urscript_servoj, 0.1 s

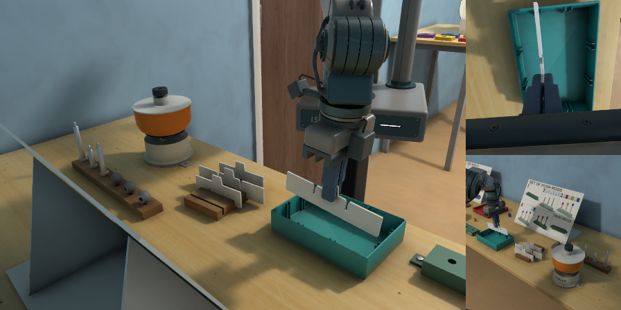R joints 4 51 20 66 -21 69 -48, 695 52 97, -4 -7 -100, -91 42 0, 2. Torso joints 473. Camera 1222 117 410, -83 -36 -43, -37 93 -5
servoj([0.0782, 0.8985, 0.3548, 1.1487, -0.3691, 1.1999, -0.8366])
rq_move(250)
set_torso([0.473])

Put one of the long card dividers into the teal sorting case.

servoj([0.0753, 0.9149, 0.3501, 1.1565, -0.3734, 1.1755, -0.8309])
rq_move(255)
